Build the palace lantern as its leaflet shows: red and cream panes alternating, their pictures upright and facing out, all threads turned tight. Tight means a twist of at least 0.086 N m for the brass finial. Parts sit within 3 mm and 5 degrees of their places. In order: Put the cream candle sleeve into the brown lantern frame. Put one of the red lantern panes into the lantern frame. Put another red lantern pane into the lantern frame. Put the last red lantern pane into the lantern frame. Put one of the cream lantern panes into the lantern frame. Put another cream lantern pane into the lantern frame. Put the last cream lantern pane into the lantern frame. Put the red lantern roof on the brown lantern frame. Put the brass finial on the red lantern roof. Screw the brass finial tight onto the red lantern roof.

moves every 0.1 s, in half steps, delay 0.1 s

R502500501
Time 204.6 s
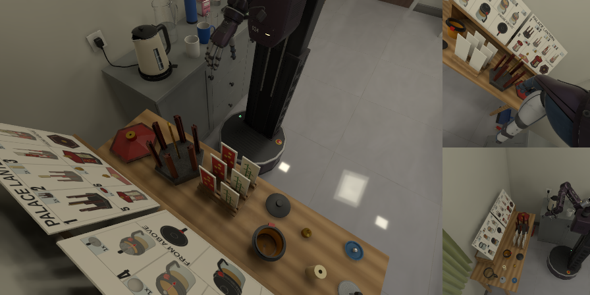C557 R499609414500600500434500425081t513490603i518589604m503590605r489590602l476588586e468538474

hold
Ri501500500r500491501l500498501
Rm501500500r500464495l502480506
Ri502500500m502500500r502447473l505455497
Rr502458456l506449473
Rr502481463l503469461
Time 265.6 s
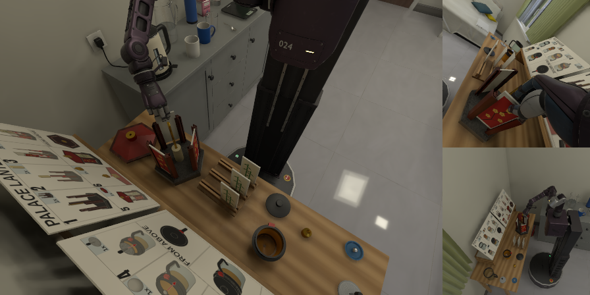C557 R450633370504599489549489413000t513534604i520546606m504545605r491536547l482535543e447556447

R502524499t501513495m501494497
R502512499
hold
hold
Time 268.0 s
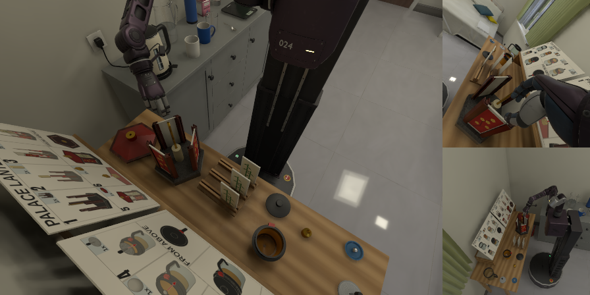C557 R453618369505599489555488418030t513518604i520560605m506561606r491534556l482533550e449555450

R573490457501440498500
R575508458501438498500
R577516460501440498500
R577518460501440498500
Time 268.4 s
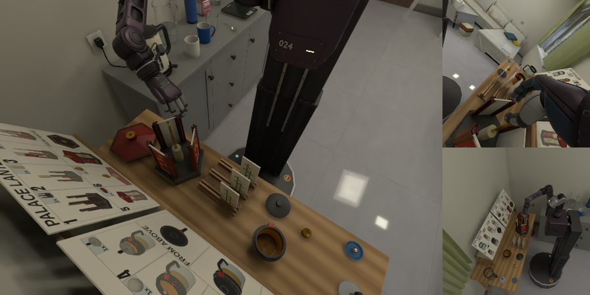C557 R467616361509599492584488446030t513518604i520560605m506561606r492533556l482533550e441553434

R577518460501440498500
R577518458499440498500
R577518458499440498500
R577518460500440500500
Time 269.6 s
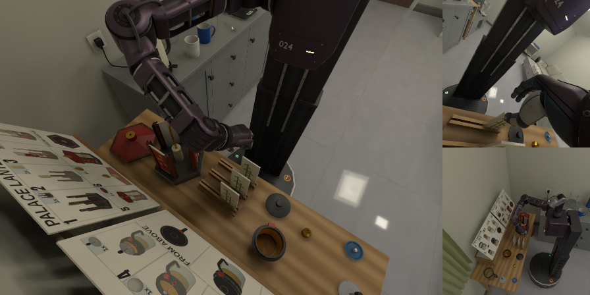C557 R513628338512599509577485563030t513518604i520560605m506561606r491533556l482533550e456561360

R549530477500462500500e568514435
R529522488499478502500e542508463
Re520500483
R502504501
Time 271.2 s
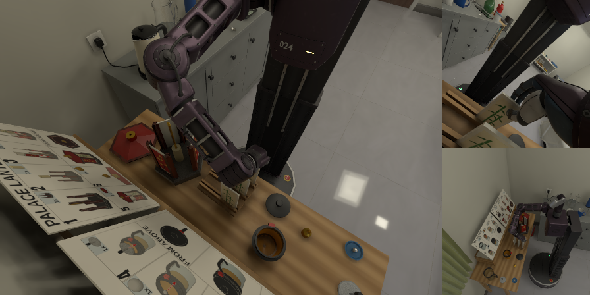C557 R521643334509599512561485578011t513528603i520551604m505551605r492533555l482533549e468569350

Rt500497501i500503501m500503501r500500501l501500501
Rt500497501r500500501
Rt500501501i500497500m500497501
Ri500495500
Rt500504500i500495500m500494500
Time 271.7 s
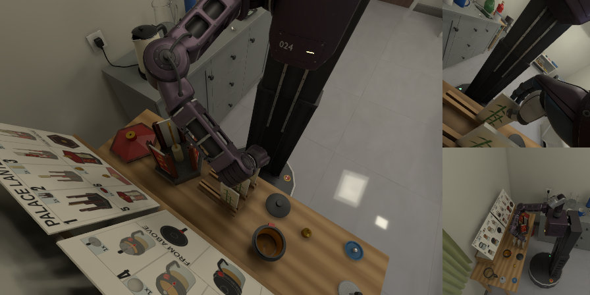C557 R521643334509599511561485578011t513527604i520551605m505551606r492534556l482533550e468569350

Rt500504500i500495500m500494500
Rt500504500i500495500m500494500
R504500501t500504500i500495500
Rt500502499i499499499m500498498
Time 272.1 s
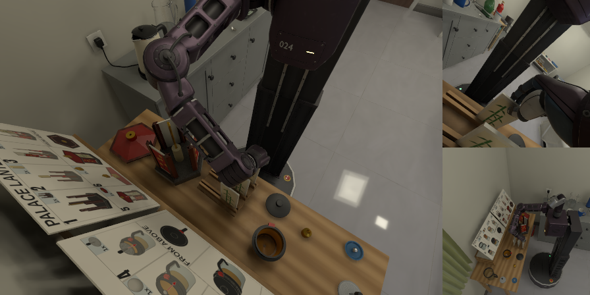C557 R521643334509599511561485578002t513531605i520545606m505545606r492534556l482533550e468569350

Rt501508497i499497498m500496497r500500498l500500499
Rt501513494i498495497m499494496l500500498
Rt501514495r500500497
R502488501i499494498m499493497l501500498
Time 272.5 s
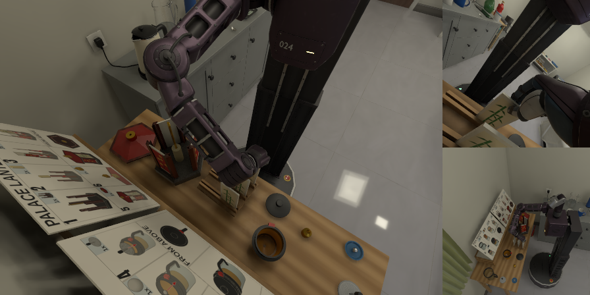C557 R521643334509599511561485578000t513532604i520544605m505544605r492534554l482533549e468569350

R502468501r500500498l501500498
R502438501r500500498
R504410501r500500498l500500498e480442504
R504392501e479430506
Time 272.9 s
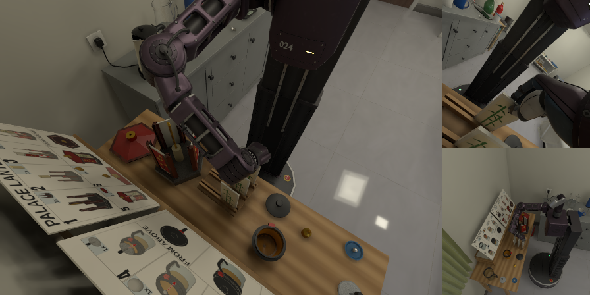C557 R521635334509599511561486578000t513532604i520544605m505544605r492533551l483533547e466562351

R502384501r500500498l500500498e481424509
R502382501
R504386501e496414507
R504400501r500501498l500501499e500418508
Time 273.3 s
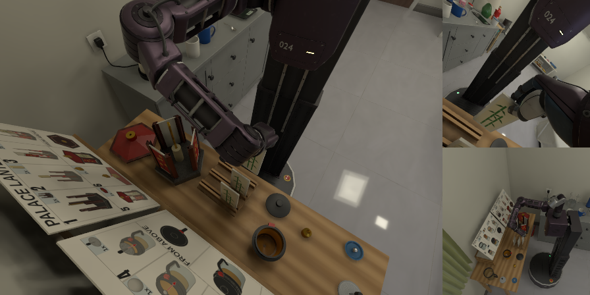C557 R521612334509599511561486578000t513532604i520544605m505544605r492533549l482533545e462547353

R504424501
R504454501
hold
R502494501
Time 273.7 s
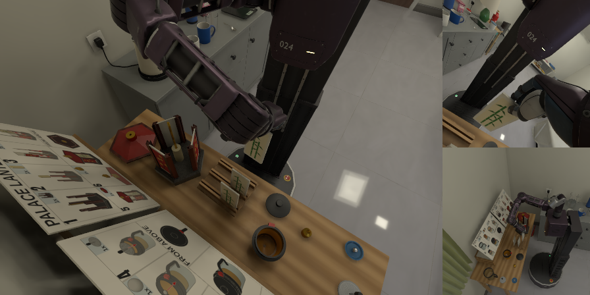C557 R521599334509599511561486578000t513532604i520544605m505544605r492534548l482534544e462539354

hold
hold
hold
hold
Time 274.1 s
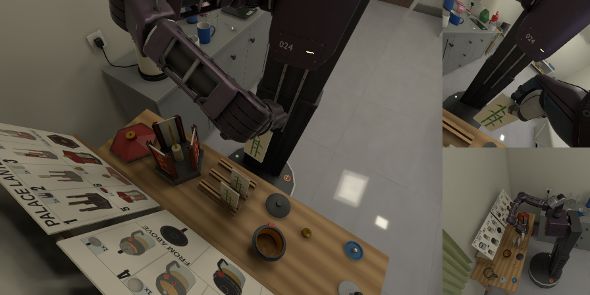C557 R521598334509599511561485578000t513532604i520544605m505544605r492534548l482534544e462539354

R504500501
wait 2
R504500501 B498503497
B491511490
B483523479
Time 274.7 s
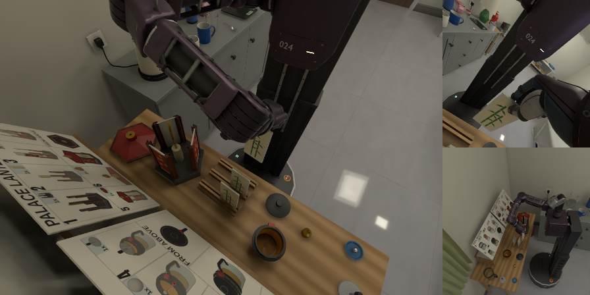C557 R521599334509599511561485578000t513532604i520544605m505544605r492534548l482534544e464539355

B474534468
B469543460
B465548456
B464551454
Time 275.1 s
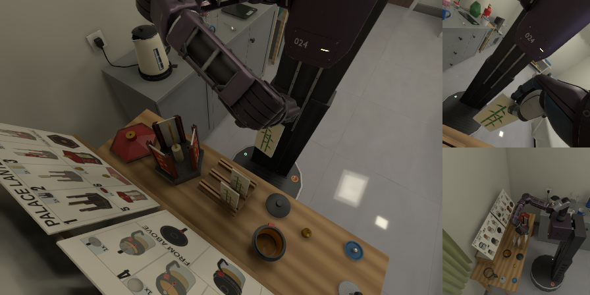C557 R533598341510599510568486572000t513532604i520544605m505544605r492534548l482534544e480539369

B465548456
B469542461
B476532470
B484521480
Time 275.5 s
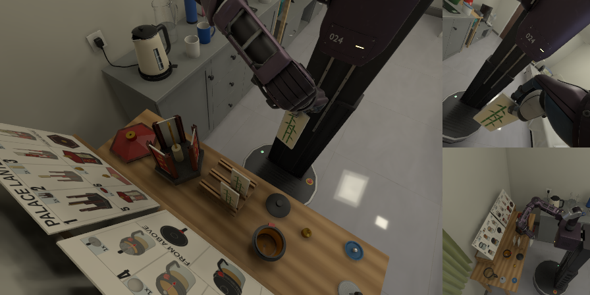C557 R549598348511599509577486563000t513532604i520544605m505544605r492534548l482534544e497539381

B493509491
hold
hold
hold
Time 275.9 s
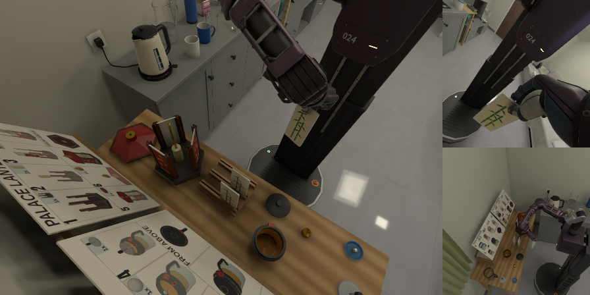C557 R552599349511599509578485561000t513532604i520544605m505544605r492534548l482534544e500539383

hold
hold
hold
hold
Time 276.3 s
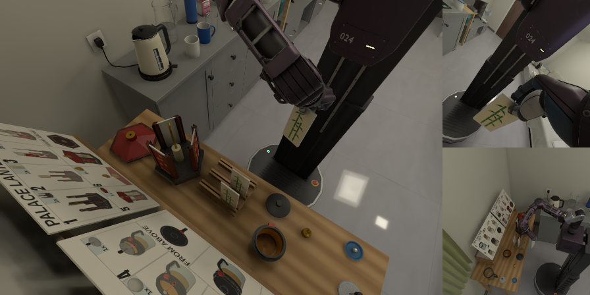C557 R552599349512599509578485561000t513532604i520544605m505544605r492534548l482534544e500539383

hold
R493498502500510500500
R482498505500522500500
R464496510500538500500
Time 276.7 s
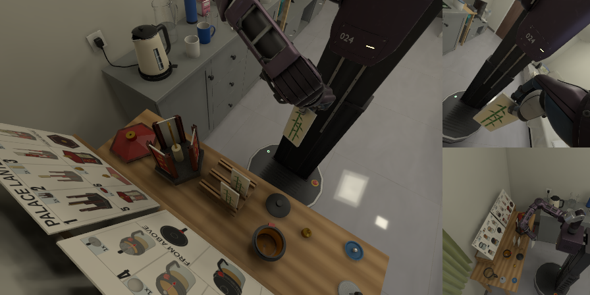C557 R550599349512599508581485557000t513532604i520544605m505544605r492534548l482534544e498539386

R450496514500548500500e463496576
R443496516500554500500e464494587
R443496516500556500500e470494587
R444496514500560500500e474494593
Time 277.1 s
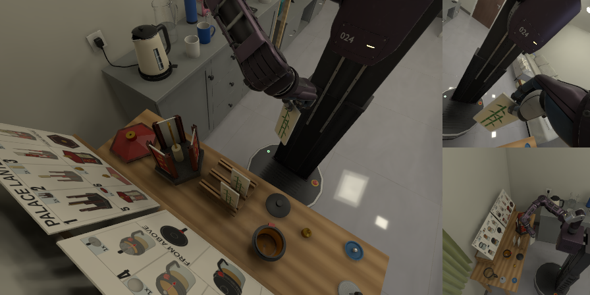C557 R540598352514599504595485528000t513532604i520544605m505544605r492534548l482534544e491538401

R444494514500558500500e479500590
R444494514500558500500e483512593
R442496514499558502500e488518590
R442496514499558502500e494514584
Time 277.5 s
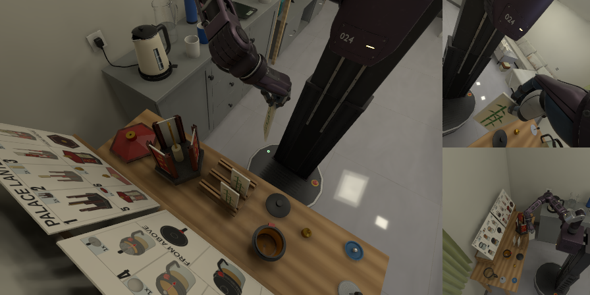C557 R528597354515599498598485488000t513532604i520544605m505544605r492534548l482534544e487540419

R443496516500558500500e500504584
R444494514500558500500
R444496514500558500500
R444494514500556500500
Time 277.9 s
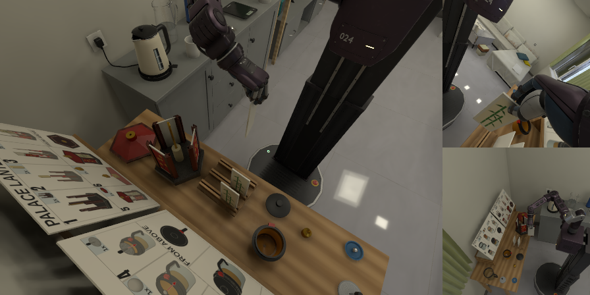C557 R516596357513599492586485450000t513532604i520544605m505544605r492534548l482534544e488541435

R444496514500558500500i498493497r500501499l500501499
R444496513501558502500
R444496513501558502500
R444496514499556502500
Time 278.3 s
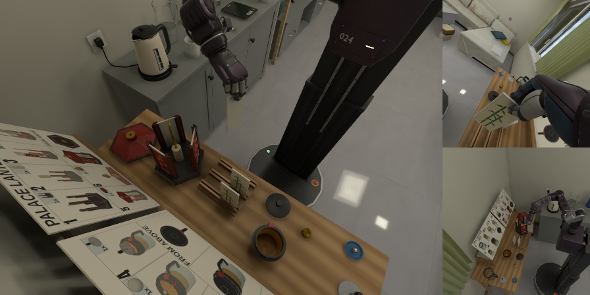C557 R504596360509599488559485421000t513532604i520544605m505544605r492535547l482535543e490542447

R444494514500558500500i498494497r499501500
R444494514500558500500e515520546
R442494512500558500500e514518538
R442496512499558502500e512510529
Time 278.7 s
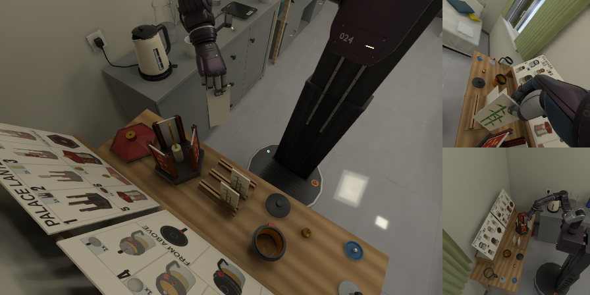C557 R492595363504599486524485404000t513532604i519544605m505544605r491536547l482535543e493545456

R442496512499560502500e512506524
R444496513502560501500e508510521
R444496513500558500500
R442498512500558500500
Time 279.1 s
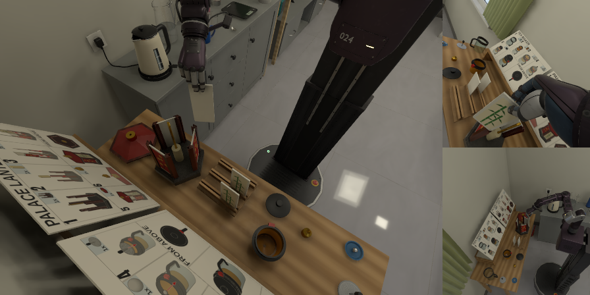C557 R480594365498599486484485402000t513532604i519544605m505544605r491536547l482535543e495547460

R445504511501556502500
R453510509502550501500
R465514506502538501500
R480514504500524500500
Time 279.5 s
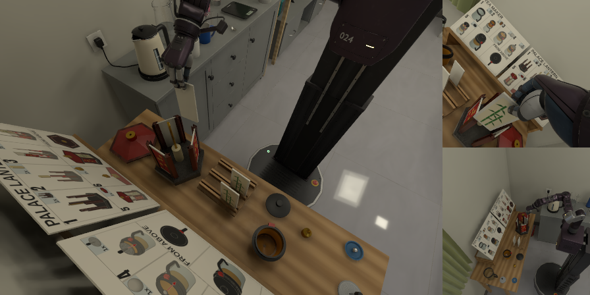C557 R469596368493599487451486414000t513532604i519544605m505544605r491536547l482535543e495547459

R493510502
hold
hold
hold
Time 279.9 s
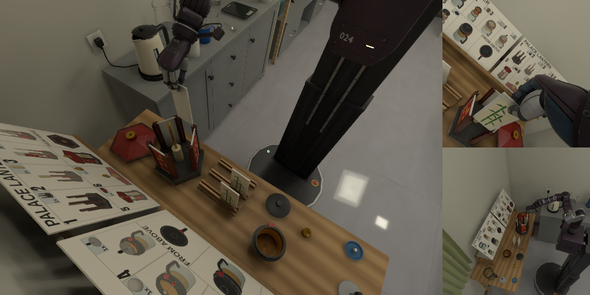C557 R467597368492599488445485418000t513532604i519544605m505544605r491536547l482535543e494547458

R503502497503498503500
R505506497505498504500
R505508497506496502500
R504506499504496501500
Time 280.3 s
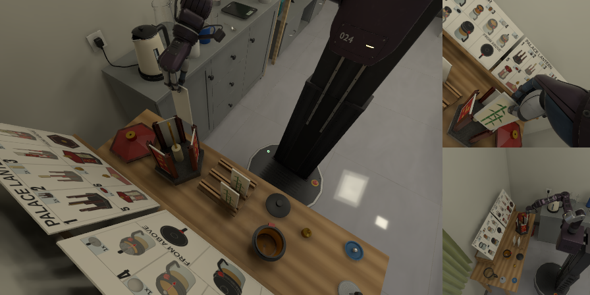C557 R467599368491599490447487417000t513532604i519544605m505544605r491536547l482535543e494547458

R502504499
Rt501513495i499495498
R502506499
R502508499
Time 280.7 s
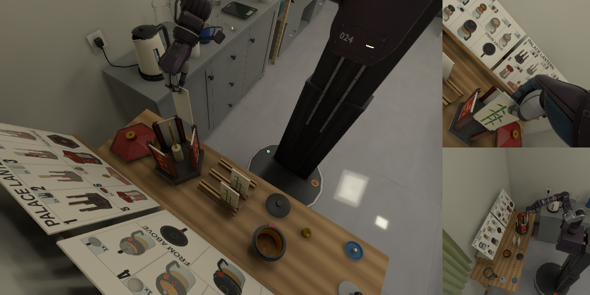C557 R467600368491599491448487416000t513532604i519544605m505544605r491536547l482535543e494547457

R502512499
R502510499
R502510499
hold
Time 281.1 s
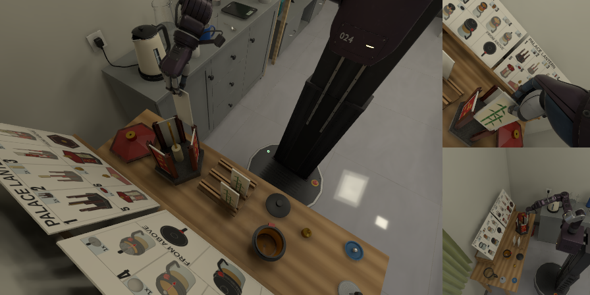C557 R467602368491599491448487416000t513532604i519545605m505544605r491536547l482535543e494548457

R504502501
hold
hold
R502498499
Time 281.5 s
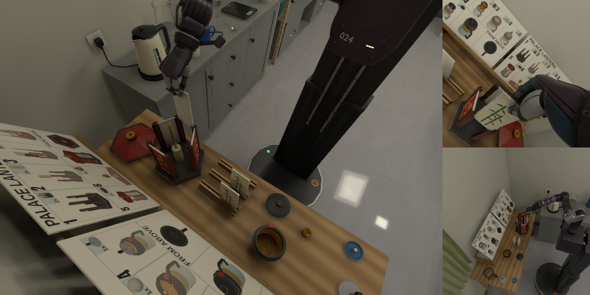C557 R467602368491599491448487416000t513532604i519545605m505544605r491536547l482535543e494548457

hold
hold
hold
R501498498
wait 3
R502512499
